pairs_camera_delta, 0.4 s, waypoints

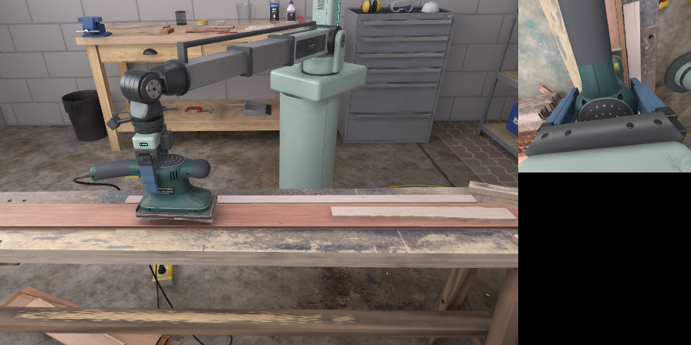R -242 10 862, 2 87 49, 5 -49 87, 90. Camera 561, -2 -87 -50

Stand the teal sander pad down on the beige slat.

position x=+145 y=-5 z=-5 rotation rx=+0.0 ry=+0.0 rz=-0.4 grip=-10
